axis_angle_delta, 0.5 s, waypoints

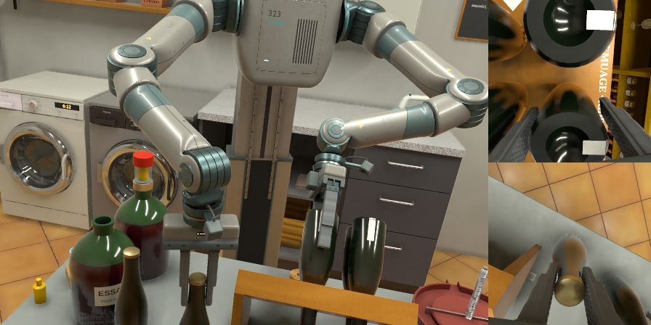R 741 -283 200, 0 0 -100, -1 -100 0, 34. L 642 -21 248, 63 -22 -75, 75 -9 66, 85. Base. Camera 1408 -347 744, -91 18 -37, 15 98 9

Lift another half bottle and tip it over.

right position: 0.0 0.0 20.2; rotation: 0.90 0.43 0.04 0.5; gripper: 2.5
left position: -7.9 3.6 9.6; rotation: -0.45 -0.42 -0.79 9.3
base: 0.0 0.0 0.0
